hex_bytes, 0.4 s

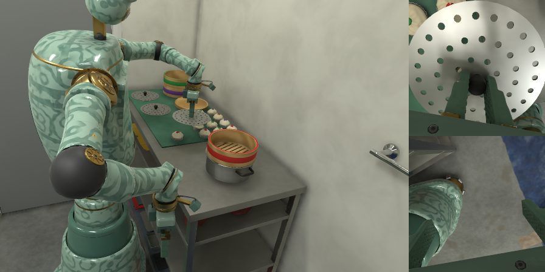R -52 686 630, -1 100 -1, 19 -1 -98, 110. L -2 565 1260, 1 100 -1, -3 0 -100, 20. Base. Camera 1579, 5 47 88, 99 -10 0

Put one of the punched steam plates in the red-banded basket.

800800800800800800000B0BB696A780A7F47D5FEF800800800
